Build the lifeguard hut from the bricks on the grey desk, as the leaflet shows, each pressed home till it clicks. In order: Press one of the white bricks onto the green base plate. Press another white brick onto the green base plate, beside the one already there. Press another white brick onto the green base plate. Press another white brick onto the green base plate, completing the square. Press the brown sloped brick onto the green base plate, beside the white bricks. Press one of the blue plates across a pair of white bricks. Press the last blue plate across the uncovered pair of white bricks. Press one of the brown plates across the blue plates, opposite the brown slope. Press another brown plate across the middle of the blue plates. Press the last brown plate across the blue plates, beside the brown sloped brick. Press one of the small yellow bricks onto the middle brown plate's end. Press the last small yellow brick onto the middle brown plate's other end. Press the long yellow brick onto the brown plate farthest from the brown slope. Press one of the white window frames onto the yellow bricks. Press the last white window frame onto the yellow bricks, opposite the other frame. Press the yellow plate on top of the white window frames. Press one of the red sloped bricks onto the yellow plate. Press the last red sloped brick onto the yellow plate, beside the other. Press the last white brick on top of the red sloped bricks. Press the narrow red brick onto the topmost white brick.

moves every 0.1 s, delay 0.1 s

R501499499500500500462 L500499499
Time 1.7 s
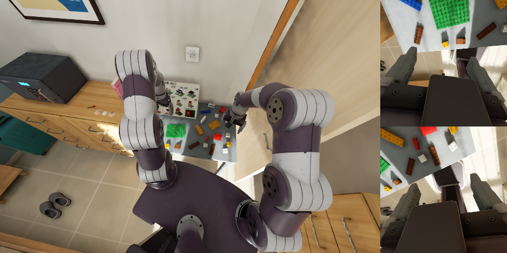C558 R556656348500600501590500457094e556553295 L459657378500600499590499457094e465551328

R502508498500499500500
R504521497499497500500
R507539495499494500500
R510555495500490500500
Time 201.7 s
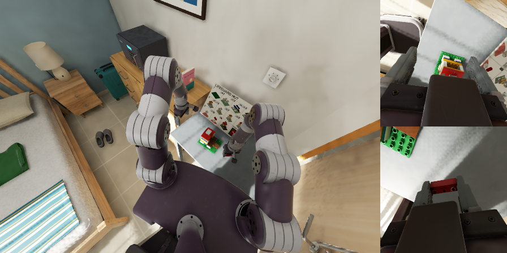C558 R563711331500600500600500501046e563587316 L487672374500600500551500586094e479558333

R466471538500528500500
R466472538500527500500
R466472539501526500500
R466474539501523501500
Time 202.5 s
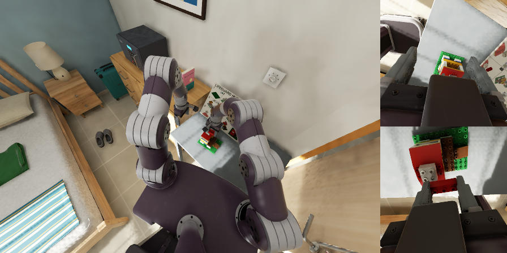C558 R536692362501600499579499439046e544583315 L487672374500600500551500586094e480558333

R495508505501502501500
R499506500
hold
hold
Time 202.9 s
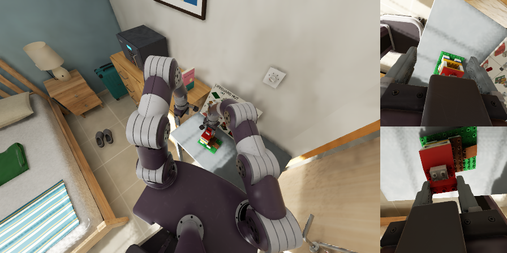C558 R534694365500600500577500436046e542587317 L487672373500600500551500586094e480558332

hold
R502501498
R502503498
hold
R501501499
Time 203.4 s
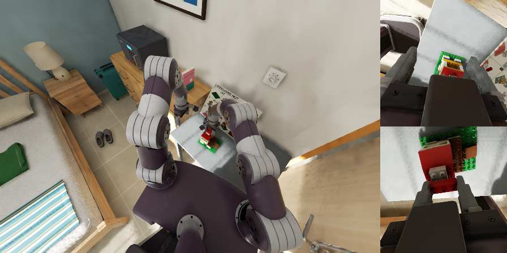C558 R534695365500600500577500436046e542588317 L487672374500600500551500586094e480558333

hold
R501501499
R500501498
R500502498
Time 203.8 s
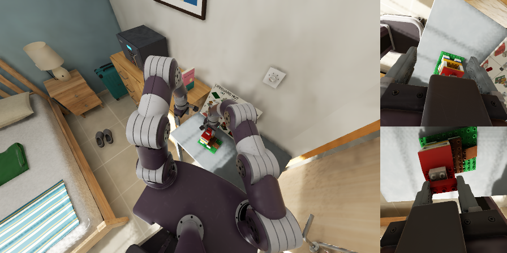C558 R534695365500600500577500436046e542588317 L487672374500600500551500586094e480558333

hold
hold
R501503498
R501505498
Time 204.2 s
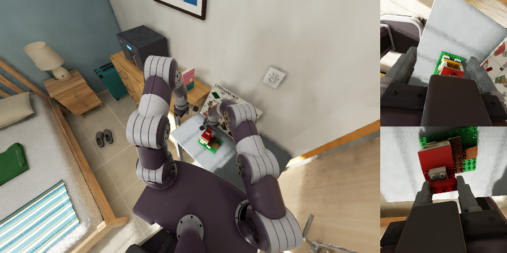C558 R534696365500600500577500436046e542589317 L487672374500600500551500586094e479558333

R501505498
R501505498
hold
hold
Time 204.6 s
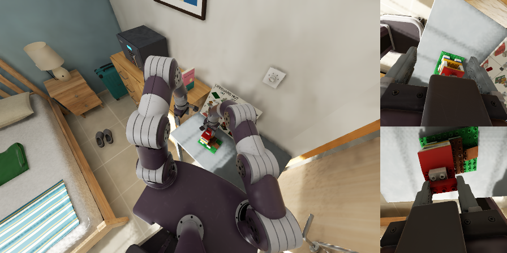C558 R534696366499600501577501436046e542589318 L487672374500600500551500586094e480558333

R501502498
R501500498500500499511
hold
R500498499
hold
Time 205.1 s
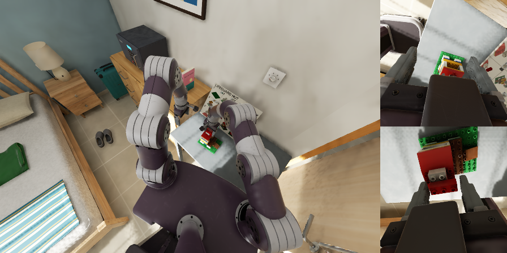C558 R534697365500600501577500436057e542589317 L487672374500600500551500586094e480558332

hold
hold
hold
R501490499
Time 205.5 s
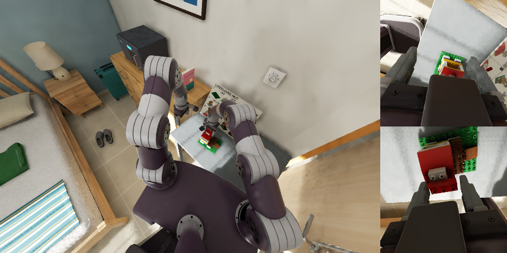C558 R534696365500600501577500436057e542589317 L487672374500600500551500586094e480558333

R501478497
R502463488
R504454476499500500536
R506453465
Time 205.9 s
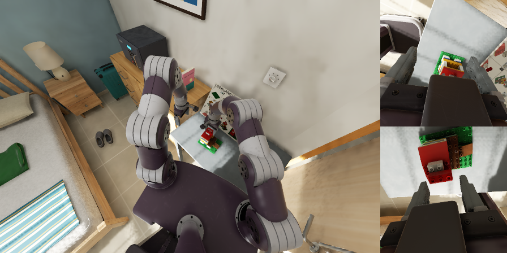C558 R535686362500600501577501436057e542581314 L487672373500600500551500586094e479558332

R507458458
R507467457
R507474463
R505483473
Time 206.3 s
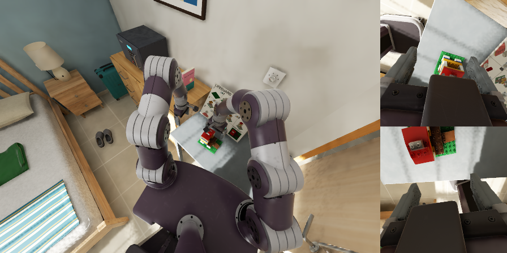C558 R537670346500600501577501436093e544561303 L487672374500600500551500586094e479558333

R503489483
R502495491
hold
hold
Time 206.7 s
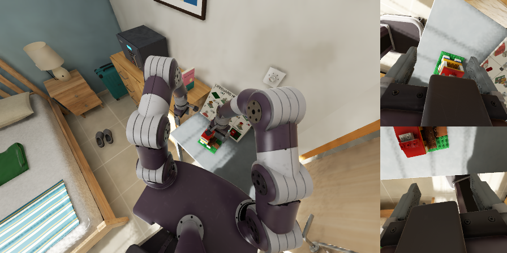C558 R538666340500600500577500436093e545555298 L487672374500600500551500586094e479558333

hold
hold
hold
hold
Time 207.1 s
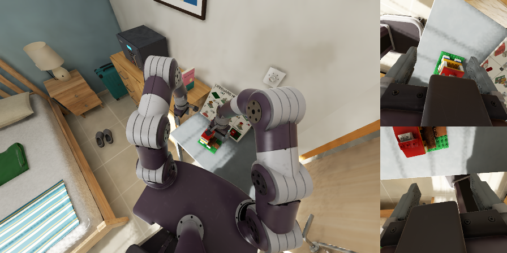C558 R538666340500600500577500436093e545555298 L487672374500600500551500586094e479558333

hold
hold
hold
hold
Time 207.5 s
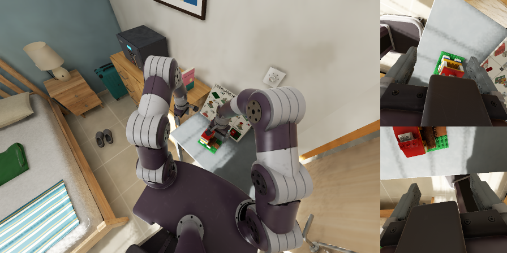C558 R538666340500600500577500436093e545555298 L487672374500600500551500586094e479558333

done
